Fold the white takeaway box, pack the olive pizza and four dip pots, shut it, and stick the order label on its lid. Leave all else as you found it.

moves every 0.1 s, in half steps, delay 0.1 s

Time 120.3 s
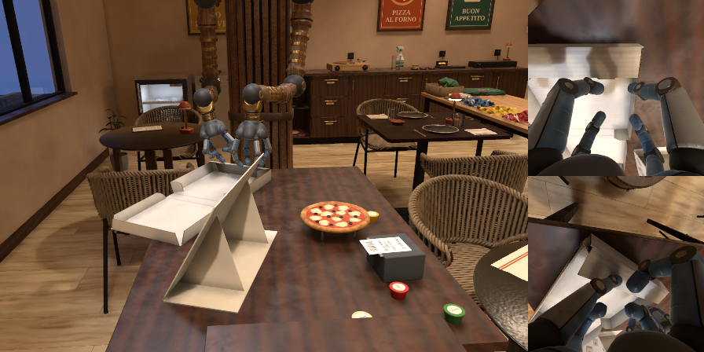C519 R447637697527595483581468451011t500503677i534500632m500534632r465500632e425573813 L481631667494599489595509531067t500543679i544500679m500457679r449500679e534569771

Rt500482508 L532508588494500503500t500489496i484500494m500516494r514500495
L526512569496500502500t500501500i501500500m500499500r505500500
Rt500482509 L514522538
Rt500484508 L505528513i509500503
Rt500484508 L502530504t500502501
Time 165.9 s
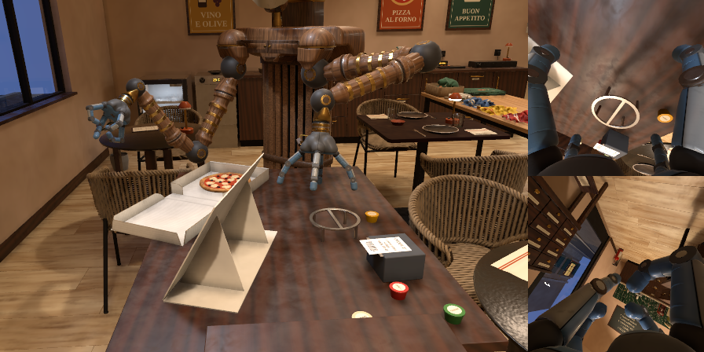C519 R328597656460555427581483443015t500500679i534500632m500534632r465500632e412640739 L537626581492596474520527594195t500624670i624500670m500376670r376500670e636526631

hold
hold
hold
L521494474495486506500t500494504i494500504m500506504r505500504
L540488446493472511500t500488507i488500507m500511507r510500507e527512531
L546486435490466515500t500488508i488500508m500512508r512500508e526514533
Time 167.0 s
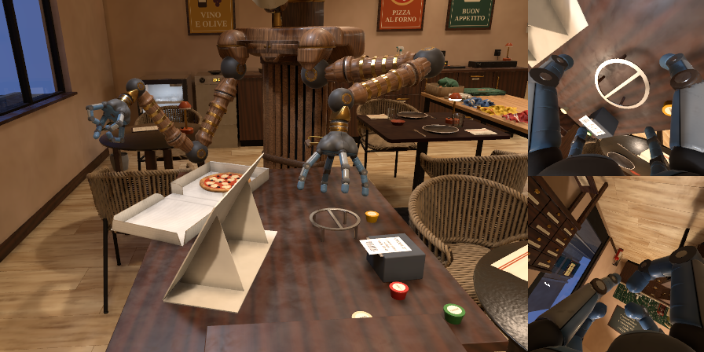C519 R328597656460555427581483443015t500500679i534500632m500534632r465500632e412640739 L550620557489591460478537590188t500606679i603500679m500398679r398500679e644533640

L534482433488468515500t500497500i498500500e507524507
L534482431486468515500t500497500e504530502
L534484431486468515500t500499500i498500500m500502500r501500500e500530498
L536484432488468515500t500497501i493500502m500507502r507500502e498528496
L534484429488468515500t500498500i500499500m500500501r501500500e493530489
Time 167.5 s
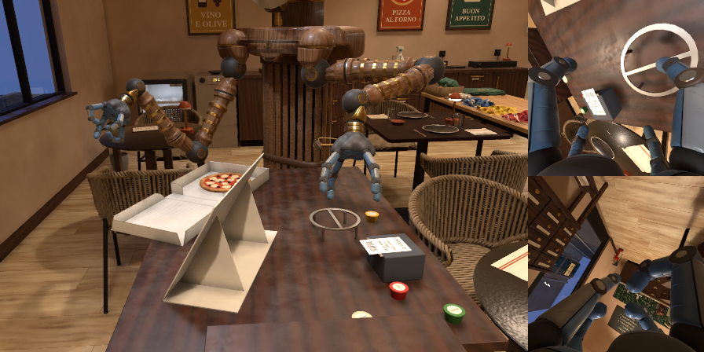C519 R328597656460555427581483443015t500500679i534500632m500534632r465500632e412640739 L560615537491585448447540574181t500602679i599500679m500401679r400500679e645540641

L533484425490468515500i502500500m500498500e492530485
L531486419490468517500m500497499e487530476
L530488415492468517500
L530490411494470519500
L529488407494470519500e472532465
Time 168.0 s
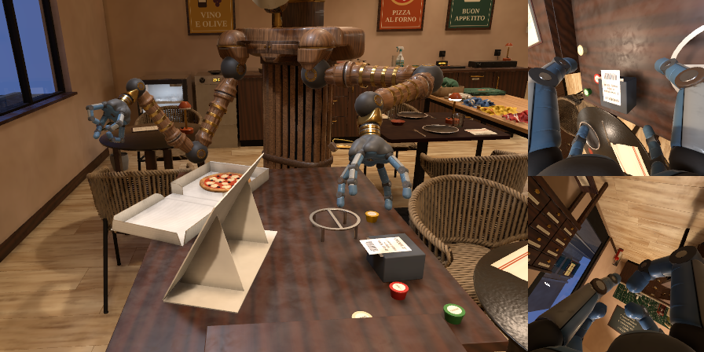C519 R328597656460555427581483443015t500500679i534500632m500534632r465500632e411640739 L569611514495580440421533551179t500599679i600500679m500401679r401500679e640549634

L531490407494470519500e468524462
Re498502500 L529490407492470519500e464520458
L529492407492468519500e461524457
L529488405494468519500e455522455
L529486407494470519500e449514450
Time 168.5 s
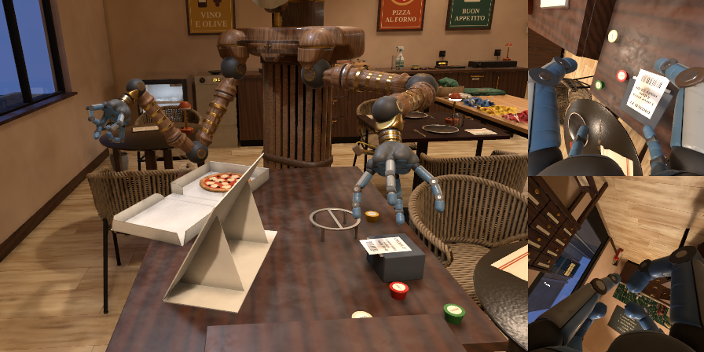C519 R328597655460555427581483443015t500500679i534500632m500534632r465500632e412640739 L578609487498577436405517524179t500599679i600500679m500401679r401500679e630555622

L529492407492470519500e445514450
L525498406492472515500e437510449
L520506410494476513500e429510448
L514524415495484509500e423516449
L509542422495490506500
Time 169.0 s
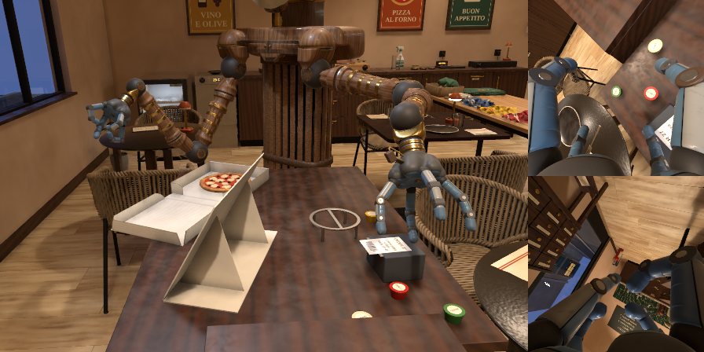C519 R328597655460555427581483443015t500500679i534500632m500534632r465500632e412640739 L586609461501575433400501499179t500599679i600500679m500400679r401500679e612558607

L503560438
L499568456
L499548476
L499522492
hold
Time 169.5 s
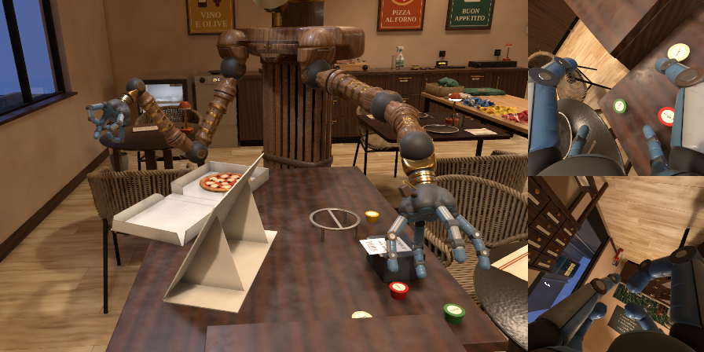C519 R328597655460555427581483443015t500500679i534500632m500534632r465500632e412640739 L587623448502574433400499496179t500599679i600500679m500400679r401500679e596564599

hold
hold
L498500502
L498502502
L496518502
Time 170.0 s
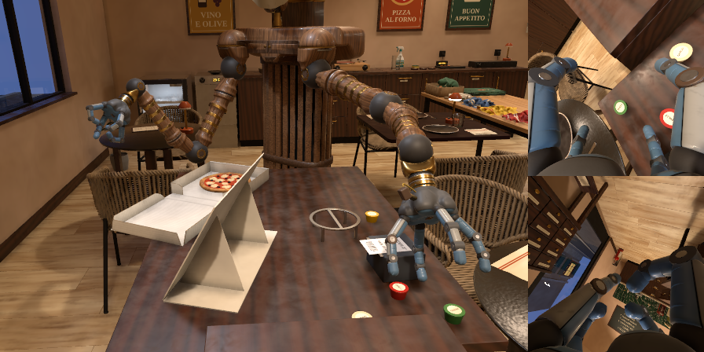C519 R328597656460555427581483443015t500500679i534500632m500534632r465500632e412640739 L587624448502573432400500496179t500599679i600500679m500400679r401500679e596564599

L494536499
L492546499
L492542499e478514496
L484526500
L474506501
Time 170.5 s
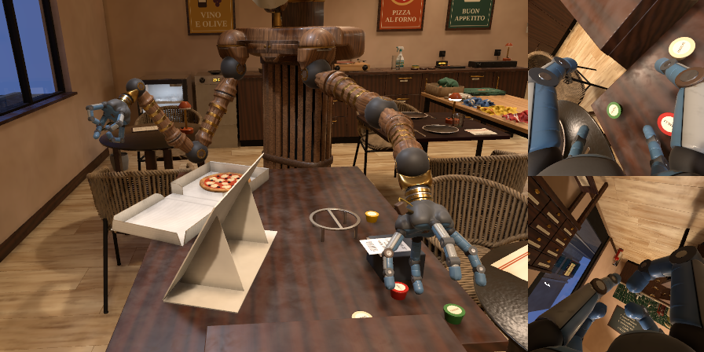C519 R328597655460555427581483443015t500500679i534500632m500534632r465500632e412640739 L585634447502574432400500496179t500599679i600500679m500400679r401500679e591568598

L466500502
L462500502
L458500501
L457498503
L457498503
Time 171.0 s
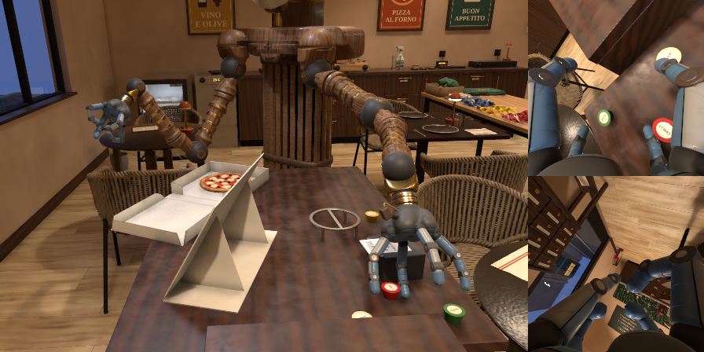C519 R328597655460555427581483443015t500500679i534500632m500534632r465500632e412640739 L575634447502573432400500496179t500599679i600500679m500400679r401500679e587569597

L460498502
L458498501
L458498501
L458498501
L462498502e479494494
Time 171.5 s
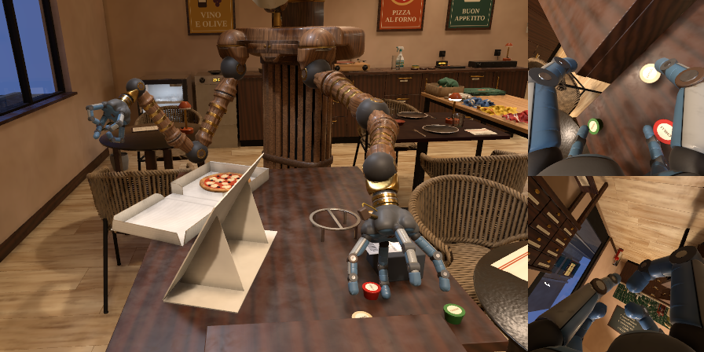C519 R328597655460555427581483443015t500500679i534500632m500534632r465500632e412640739 L564634446502573432400500496179t500599679i600500679m500400679r401500679e582569595

L475498503e487494494
L494498503e494496497
hold
hold
hold
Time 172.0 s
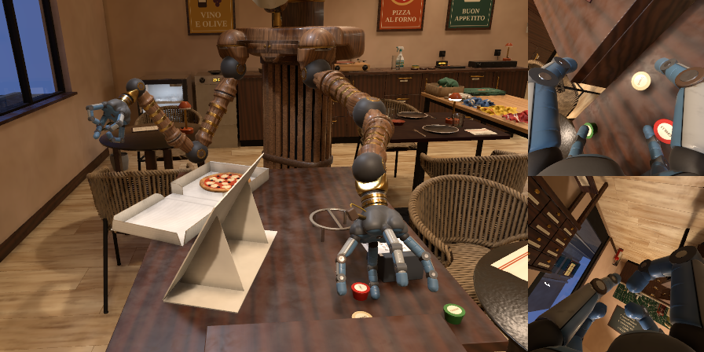C519 R328597655460555427581483443015t500500679i534500632m500534632r465500632e412640739 L560634446502573432400500496179t500599679i600500679m500400679r401500679e581568595

hold
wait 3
L502486502t500493500i495500500m500505500r506500500
L504476500t500488500i489500500m500511500r511500500
L506472499t500488500i489500500m500512500r512500500
L504470500i489500500m500512500r512500500
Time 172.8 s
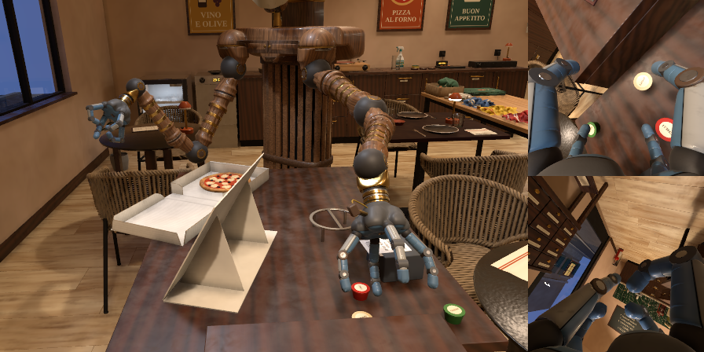C519 R328597656460555427581483443015t500500679i534500632m500534632r465500632e412640739 L560630446502573432400500496159t500589679i591500679m500410679r410500679e582566594

L494450501498500498500t500496500i489500500m500512500r512500500
L483436506499500494500t500497500i489500500m500512500r512500500
L469454527502500486500t500495500i488500500m500512500r512500500e512466499
L462486552502500478500t500493500i488500500m500512500r512500500
L458512572501500474500t500491500i488500500m500511500r511500500
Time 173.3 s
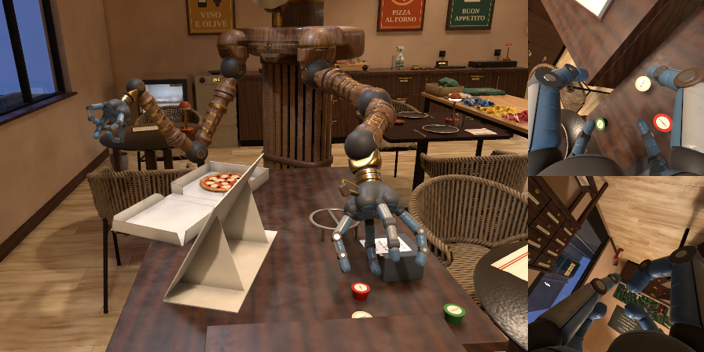C519 R328597656460555427581483443015t500500679i534500632m500534632r465500632e412640739 L555620451510573432401510496134t500581679i574500679m500427679r428500679e587559595

L457522580501502470500t500491500i495500500m500505500r505500500e525496509
L463524574506500468500t500491500i495500500m500504500r504500500e502492500
L471520563508500469500t500490500i497500500e485488492
L478516552510500469500t500499500i495500500m500505500r505500500e470486485
L487516543512498469500t500496500i489500499m500511499r510500499
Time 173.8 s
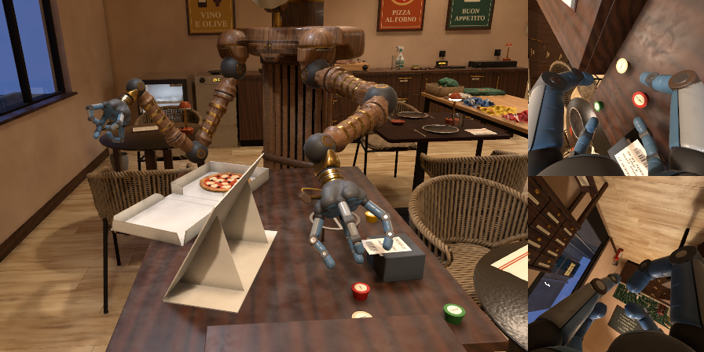C519 R328597656460555427581483443015t500500679i534500632m500534632r465500632e412640739 L547625469530570435408538499113t500568679i565500679m500435679r435500679e589557595

L490526531511498475500t500499500i499500500m500501500r501500500
L494536521508498481500t500493499i495500499m500504499r504500499
L496530514505498489500t500498499i505500500m500495500r495500500
L499514508t500499500
L500502504500500498500
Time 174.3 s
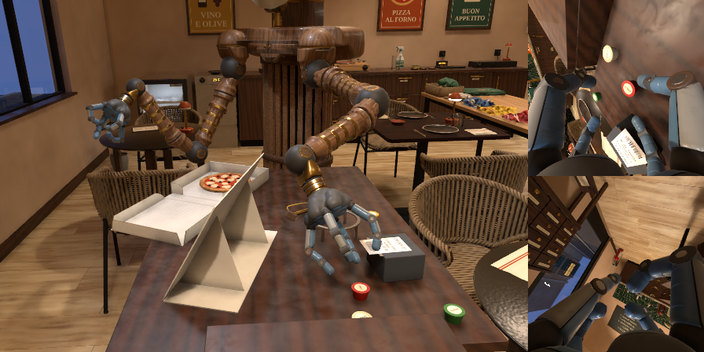C519 R328597655460555427581483443015t500500679i534500632m500534632r465500632e412640739 L546631474541569440414551500107t500564678i563500679m500437678r438500678e583559594

hold
hold
hold
L509514491t500494500i495500500m500505500r505500500
L519530478t500489500i489500500m500511500r511500500e480516496
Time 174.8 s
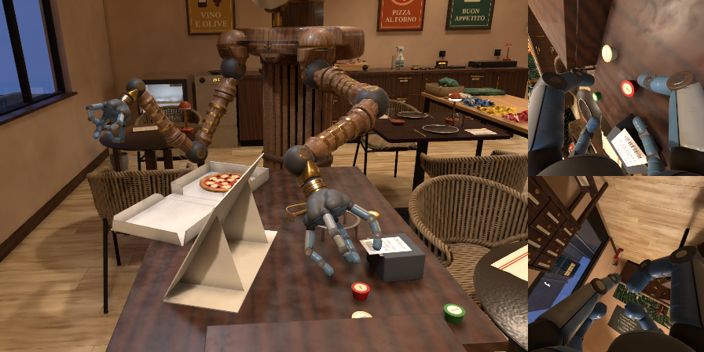C519 R328597656460555427581483443015t500500679i534500632m500534632r465500632e412640739 L546632473541568440415552500107t500564679i564500679m500437678r437500678e582560593

L521538472t500488500i488500500m500512500r512500500e478518498
L521536472t500488500i488500500m500511500r511500500e474522495
L519532474t500488500i488500500m500511500r511500500
L519526478t500488500i488500500m500511500r511500500
L512520485t500490500i488500500m500511500r511500500
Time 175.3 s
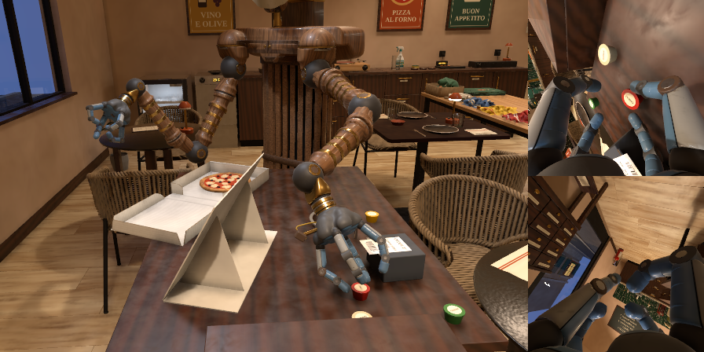C519 R328597655460555427581483443015t500500679i534500632m500534632r465500632e412640739 L552642465541569440415552500070t500544679i546500679m500454679r454500679e576565593

L507512493t500495500i495500500m500504500r504500500
L504504498t500501500i495500500m500504500r498500500
L502502500t500498499i498500499r503502499
Lt500494498i494500498m500506498r508502498
Lt500491497i490500496m500510496r513501496
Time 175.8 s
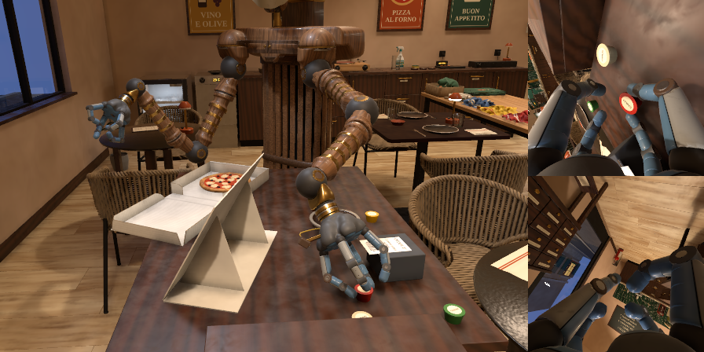C519 R328597655460555427581483443015t500500679i534500632m500534632r465500632e412640739 L553644463541568440414552500058t500539679i537500678m500461678r458499678e574567592

Lt500491497m500509496r512501496
Lt500492497i493500497m500507497r512504496
Li497500499m500503499r510506497
Lt500493497r509508497
hold
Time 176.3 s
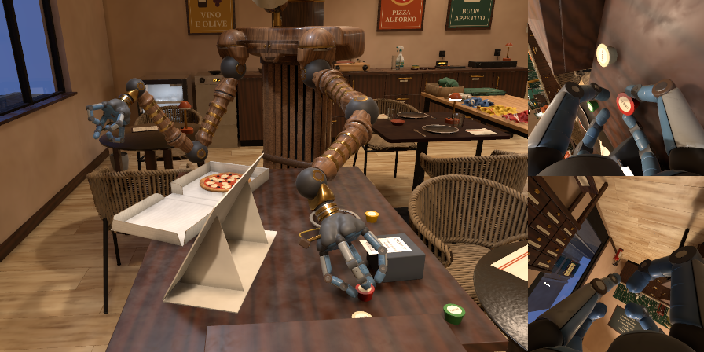C519 R328597656460555427581483443015t500500679i534500632m500534632r465500632e412640739 L553644463541568440414552500046t500536678i528500674m500471674r463496677e574567592

hold
L500492502
L500486502
L502480502t500492497i499500500m500501500r508508497
L502480504
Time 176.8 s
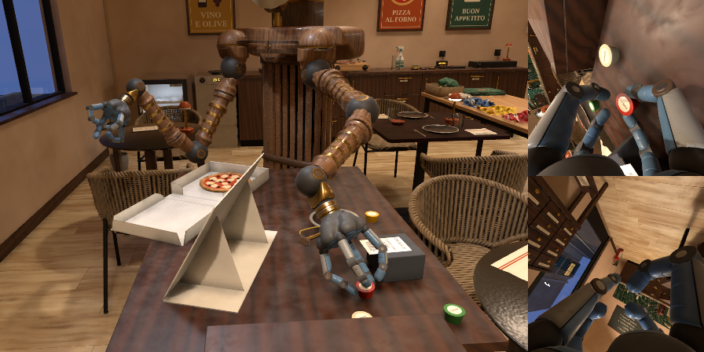C519 R328597656460555427581483443015t500500679i534500632m500534632r465500632e412640739 L553641463541568440414552500045t500536678i528500674m500471674r463496677e575565592

L500486504
hold
Lt500493498
hold
L497500508t500494498i501500501m500499501r507509498
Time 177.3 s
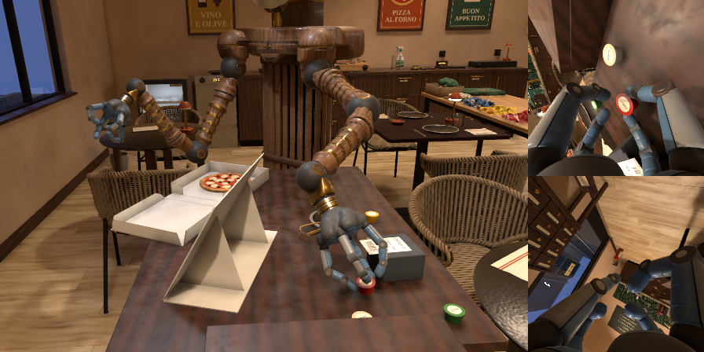C519 R328597655460555427581483443015t500500679i534500632m500534632r465500632e412640739 L553640463541568440414552500044t500536678i527500674m500472674r462496677e576565592

L480498534500508500500t500495498i503500501m500497501r506509498e530490505
L463496560500516500500i504500502m500496502r505508499e559482515
L458494574500520500500t500497499i505500502m500495502r504506499e568482520
L457494576500522500500r504505499e564490521
L463496578500526500500e566488523
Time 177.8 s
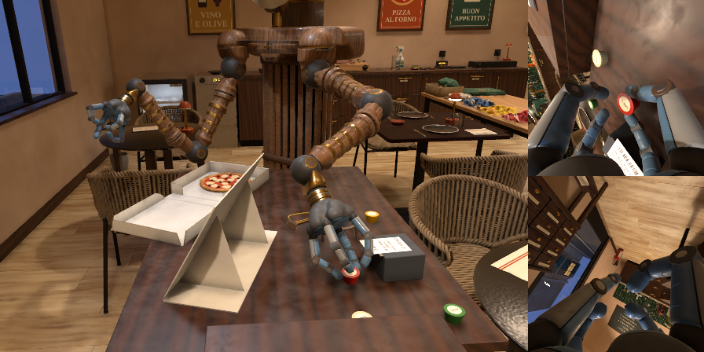C519 R328597656460555427581483443015t500500679i534500632m500534632r465500632e412640739 L543639478532568434416552513050t500537679i532500677m500467677r460498678e590561596

L471494579502530500500e573484530
L477492580502534500500i501500500e573482532
L479490580500536500500e572484536
L481492580502534502500e568484538
L484494571502530502500e555484532
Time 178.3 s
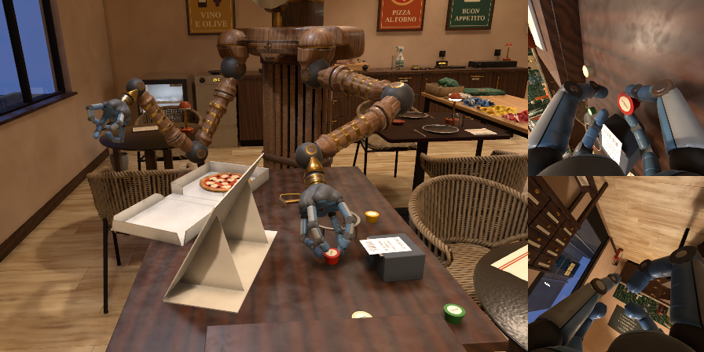C519 R328597656460555427581483443015t500500679i534500632m500534632r465500632e412640739 L535637499510568427423552538051t500537679i533500677m500466677r460498679e610557606

L489496547500520500500i499500500r506505498e532488520
L493498523500510500500t500495498m500501500
L497500508502504500500
hold
hold
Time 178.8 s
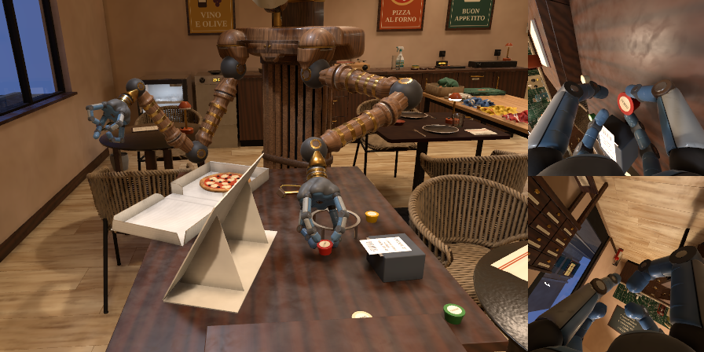C519 R328597655460555427581483443015t500500679i534500632m500534632r465500632e412640739 L533636505503568427428552545050t500537679i532500677m500467677r460498679e615555609

hold
L502466520500512500500t500497499i501500500m500499500r505504498
L500438538500524500500e545442529
Re500500498 L498436550500532500500m500498500e550434538
L492454555502536500500m500499500e546446539
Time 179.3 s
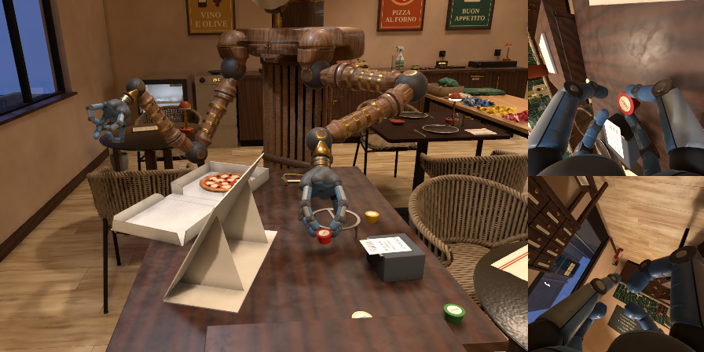C519 R328597656460555427581483443015t500500679i534500632m500534632r465500632e411641739 L533627512492568427435552556051t500537679i533500677m500466677r460498678e622546615

L487468561502536500500t500495498i499500500m500501500r506504498e542448539
L482480568504538500500t500494498i497500499m500503499r507505498
L474486574504540500500r508505498
L469492579502540500500e521458529
L462500584502538498500t500495498i500499500m500500501r507505498e512458519
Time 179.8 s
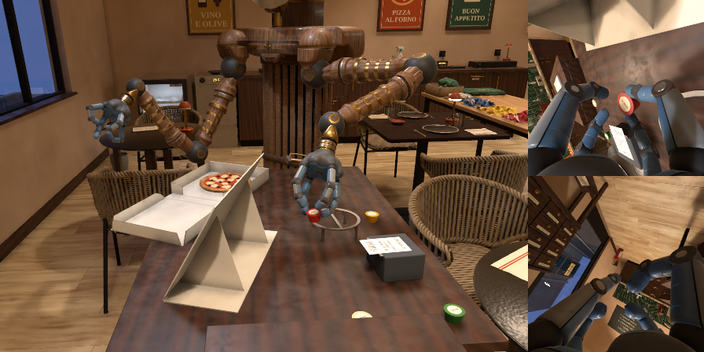C519 R328597656460555427581483443015t500500679i534500632m500534632r465500632e412640739 L525621530468570436459551576049t500537679i531500676m500468676r460498679e632534624

L456506590502538498500t500496499i502500501m500498501r506505498e505460513
L454506591502540500500t500497499i503500501m500497501r504504498e501460510
L454508591504540500500t500498499i504500501m500497501r503504499e495458506
L452506591504538498500m500497501r502503499e486454496
L450508591502538498500t500498499i503500501m500497501e477454489
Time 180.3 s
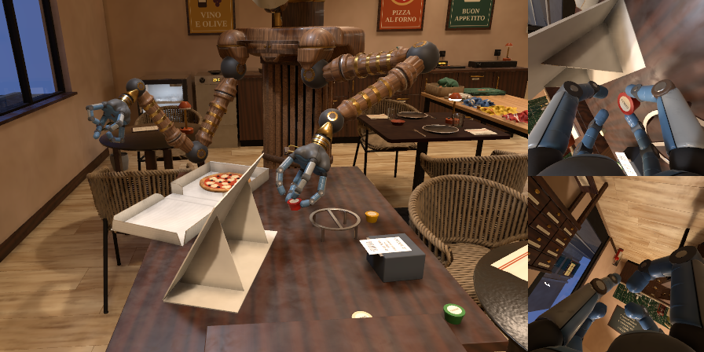C519 R328597656460555427581483443015t500500679i534500632m500534632r465500632e412640739 L512622555449571452489550586053t500538679i534500677m500465678r460499679e632524627

L444508588502536498500t500496499i499500500m500501500r505503499
L438510584504534498500t500494498i496500499m500504498r509503497
L431508581502532500500i494500498m500506498r510503497
L427510578502528500500i497500499m500503499r508504498e456492461
L425510578502528498500t500496498i501500500m500499500r506505498
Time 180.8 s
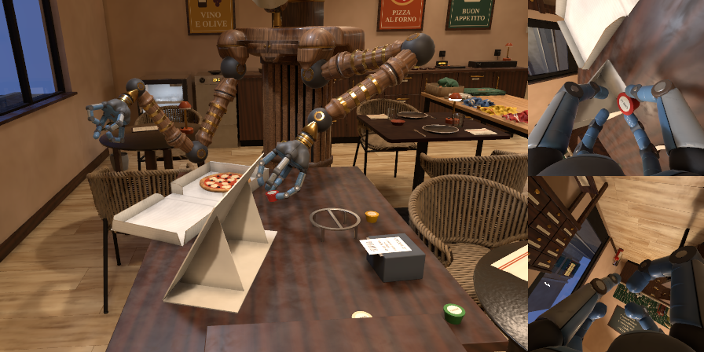C519 R328597656460555427581483443015t500500679i534500632m500534632r465500632e412640739 L493625578438572470515549586048t500537679i531500676m500469676r461497678e623519620

L423508576500528498500t500497499i503500501m500497501r503505499
L423508576502526500500t500498499i504500501m500496501r502504499
L423508576502524500500m500496501
L423506574502520502500m500498501r504504499e443524455
L421504574502514504500t500495498i498500499m500502499r507504497e446544458
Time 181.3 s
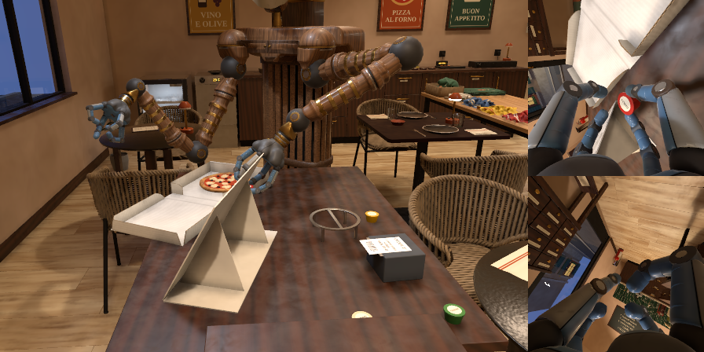C519 R328597656460555427581483443015t500500679i534500632m500534632r465500632e412640739 L472627598433573486535548580054t500537679i534500677m500464677r460499679e609523607

L421502574502508504500t500494497i495500498m500505498r510504496
L419500573503502506500t500493497i494500498m500506498
L419500573503500506500t500493497i495500498m500505498r511504496e446592464
Re498500498 L419500573503500506500t500493498i496500499m500504499e435590467
L418500571503500508500e431590470
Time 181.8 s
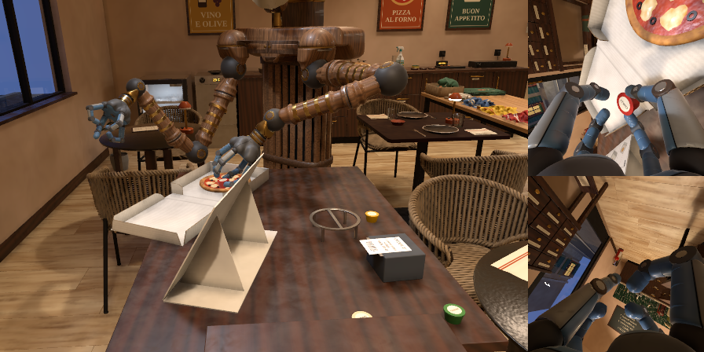C519 R328597656460555427581483443015t500500679i534500632m500534632r465500632e412640739 L449627618429569490535548580046t500536678i528500675m500471675r462497678e594546597

L420500571503500508500i499500500m500501500r509506497e420592477
L419500573503500508500t500495498i502500501m500498501r507506498e414584480
L421502574503500508500t500497499i505500502m500495502r505506499e411580486
L424508568503500508500t500498499i506500502m500494502r503506499e410578494
L427518558503500506500t500499499i506500502m500494502r502505499e415576501
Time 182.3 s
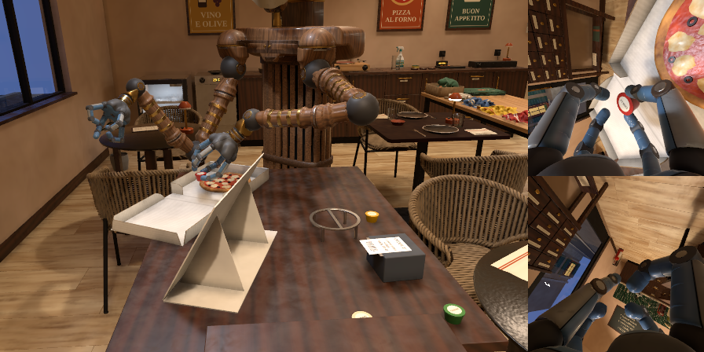C519 R328597656460555427581483443015t500500679i534500632m500534632r465500632e412640739 L426627636424565492532547582049t500537679i531500676m500468676r461498678e570568592

L437538543502500504500i505500501m500495501r502504499e429574508
L450556529500500504500t500497499i502500501m500498501r504503499e448570514
L474556515t500494498i496500499m500504499r509503497e478556516
L495548506t500492497i492500497m500508497r512503496e500540514
L504534500t500492497e507524509
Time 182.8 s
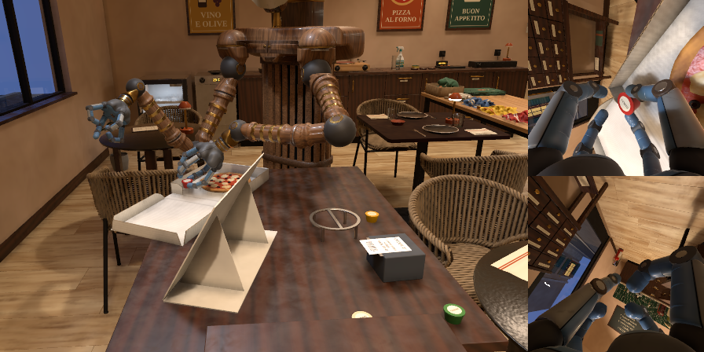C519 R328597656460555427581483443015t500500679i534500632m500534632r465500632e412640739 L415640643423563493531548582049t500537678i531500676m500468676r461498678e558584595

L502522500e506514505
L502512500t500494498i500500501m500500501r508506497e502506502
Lt500496498i503500501m500497501r506506498
Lt500497499i504500502m500496502r505506499
Li505500501m500495501r503506499
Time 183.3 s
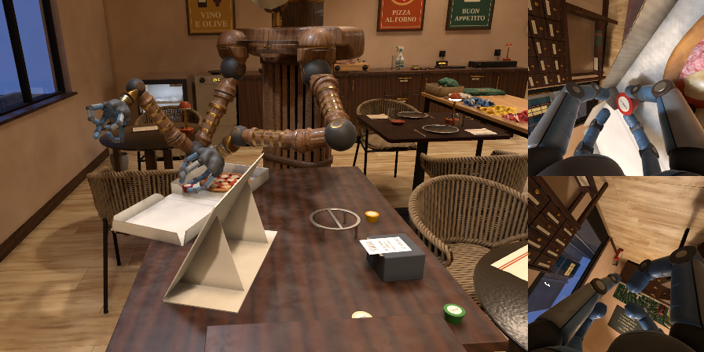C519 R328597656460555427581483443015t500500679i534500632m500534632r465500632e412640739 L415643643422563493531548582048t500536678i530500676m500469676r462497678e559586596

Lt500497499i504500501m500496501
Lt500497499i503500501m500497501
L500502500t500496499i500500501m500501500r506504498
L502502500t500494498i497500499m500504499r509504497
L502502500i496500499
